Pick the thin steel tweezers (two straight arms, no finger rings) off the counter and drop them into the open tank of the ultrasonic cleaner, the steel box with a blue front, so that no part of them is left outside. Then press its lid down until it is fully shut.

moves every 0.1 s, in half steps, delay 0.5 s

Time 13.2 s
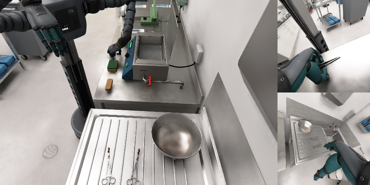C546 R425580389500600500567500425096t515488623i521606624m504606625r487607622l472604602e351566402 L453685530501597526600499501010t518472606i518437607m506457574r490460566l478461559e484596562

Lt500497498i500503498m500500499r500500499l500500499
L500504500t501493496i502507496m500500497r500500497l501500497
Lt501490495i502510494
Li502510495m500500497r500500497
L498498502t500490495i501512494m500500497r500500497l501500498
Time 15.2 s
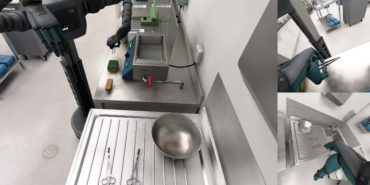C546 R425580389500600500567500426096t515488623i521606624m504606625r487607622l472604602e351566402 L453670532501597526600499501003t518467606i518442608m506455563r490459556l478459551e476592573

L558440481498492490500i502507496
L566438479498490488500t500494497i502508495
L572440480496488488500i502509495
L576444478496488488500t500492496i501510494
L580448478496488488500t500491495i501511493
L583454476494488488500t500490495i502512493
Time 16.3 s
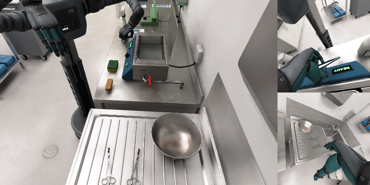C546 R425580389500600500567500425096t515488623i521606624m504606625r487607622l472604602e351566402 L483646523512597522597484517003t518467606i518442608m506455563r490457556l478458551e477591571

L573546476480480492500
L555568477478480494500
L534582485478484496500
L518582490480488496500
L506566496484492498500
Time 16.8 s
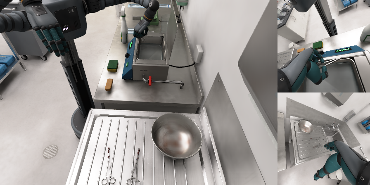C546 R425580389500600500567500425096t515488623i521606624m504606625r487607622l472604602e351566402 L509642515517598514591479535003t517467606i519442608m506455563r490457556l478458551e484590562

L500546500488496498500
L496524502
L496506502t501493497i501509495
Lt501497498i501506496
hold
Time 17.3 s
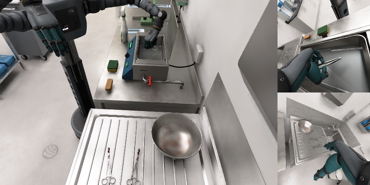C546 R425580389500600500567500426096t515488623i521606624m504606625r487607622l472604602e351566402 L521661510519598499584484552003t517467606i519442608m506455563r490457556l478458551e486593559

hold
hold
L496498500
L496496498
hold
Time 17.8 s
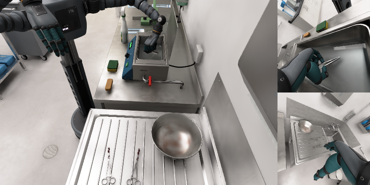C546 R425580389500600500567500425096t515488623i521606624m504606625r487607622l472604602e351566402 L521666510520598495583486553003t518467607i519442608m506455563r490457556l478458551e485594560

L496498500
hold
hold
Lt500498499i500503498
Lt499500500i500501500
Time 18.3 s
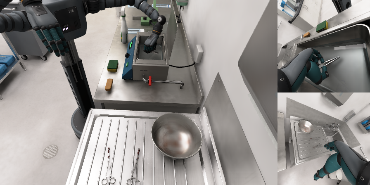C546 R425580389500600500567500425096t515488623i521606624m504606625r487607622l472604602e351566402 L521666510520598495583486554003t518467606i519442608m506455563r490457556l478458551e485594560

Lt500501500i500499500
Lt500502500i500498500
Lt500503501i500498500
Lt500506501i499492500m500501504r500501504l500501503
Lt498511500i498488500m500501506
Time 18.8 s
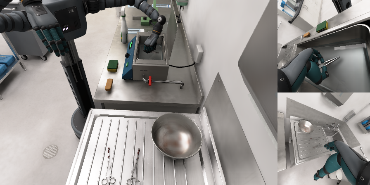C546 R425580389500600500567500426096t515488623i521606624m504606625r487607622l472604602e351566402 L521666510520598495583486553003t518467606i519441608m506455563r489457556l478458551e485594560

Lt499508499m500500506r500502507l501502506
Lm500500506
Lm500500506r500499503l500500503
Li500499499r500500502l500500502
Lr500500502
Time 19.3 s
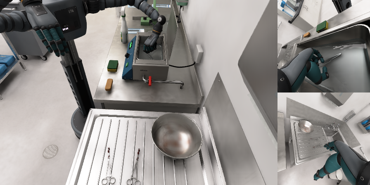C546 R425580389500600500567500426096t515488623i521606624m504606625r487607622l472604602e351566402 L521666510520598495583486553011t518472607i518436608m506456565r490458558l478459552e485594560

hold
Ll501500501
Lr500501501
L496486500498496498500
L494462498494490494500
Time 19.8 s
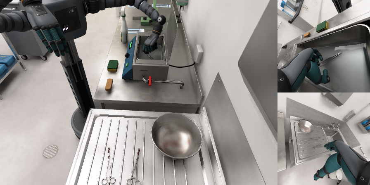C546 R425580389500600500567500425096t515488623i521606624m504606625r487607622l472604602e351566402 L521666510520598495583486553021t517478606i517428608m506456574r490459564l478460558e485594560

L496436494492484492500
L498414488490478490500
L502402480488476490500
L507400476490476492500
L511400474490478492500
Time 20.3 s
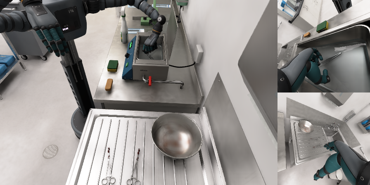C546 R425580389500600500567500426096t515488623i521606624m504606625r487607622l472604602e351566402 L521664510521598494582485556022t517478606i517427607m506456574r490460566l479461559e484593563

L515400472490478492500
L519402470492478494500
L521404466492478494500
L525406465490476494500
L531408465488474494500
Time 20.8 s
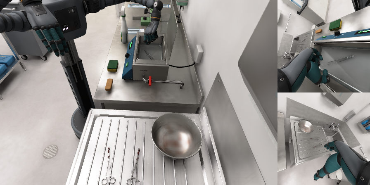C546 R425580389500600500567500425096t515488623i521606624m504606625r487607622l472604602e351566402 L523639505532594491567485573022t517478606i517427607m506456574r490460566l479461559e479590569

L537412463488474494500e525476455
L543416459488472494500e527468447
L551424455488470494500e523468444
L559436453488468496500
L565452455486468496500
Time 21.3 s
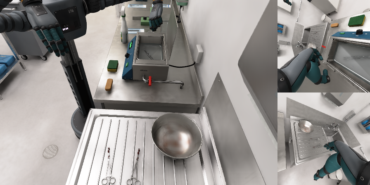C546 R425580389500600500567500426096t515488623i521606624m504606625r487607622l472604602e351566402 L530612496539591490548489587022t517478606i517427607m506456574r490460566l479461559e484587562

L567468459484468496500
L569486463484468498500
L567502467484468500500
L559516475486470500500
L548528485486474502500
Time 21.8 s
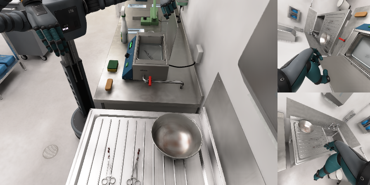C546 R425580389500600500567500426096t515488623i521606624m504606625r487607622l472604602e351566402 L546591484545589492521498598022t517478606i517427607m506456574r490460566l479461559e490579546

L530544493490480502500
L508562496494488500500
L482560502
L454538505
L430516504
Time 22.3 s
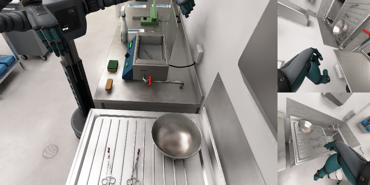C546 R425580389500600500567500425096t515488623i521606624m504606625r487607622l472604602e351566402 L564590475547588493491512599022t517478606i517427607m506456574r490460566l479461559e493577535

L416504504500502500500
L406502504500508500500
L398508506500512500500
L396516506500514502500
L398526506500516502500t501501500
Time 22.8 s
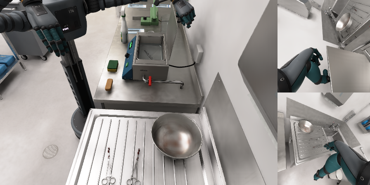C546 R425580389500600500567500426096t515488623i521606624m504606625r487607622l472604602e351566402 L561603474547588493484516597022t517478606i517427607m506456574r490460566l479461559e491584547

L400536506500518500500
L404544504500518500500
L410554504500518502500
L416564504500520502500t502501500
L424572504500520500500
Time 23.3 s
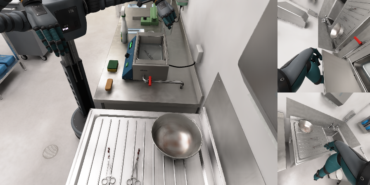C546 R425580389500600500567500425096t515488623i521606624m504606625r487607622l472604602e351566402 L535606476546588489493516598021t516478606i517427607m506456574r490460566l479461559e484588562

L434580503500518500500e484508520
L444584503500518502500t502501501e490508512
Re504502498 L454586501500518502500e496506504
L464578501500514500500t502500501
L476562501500508500500
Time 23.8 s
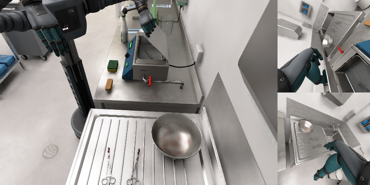C546 R425580389500600500567500426096t515488623i521606624m504606625r487607622l472604602e351566402 L511621477544588481511516598022t516479606i517427607m506456574r490460566l479461559e475589573

L486542502500504500500
L494522502
L496510502
L498506502t500499500
L498504500
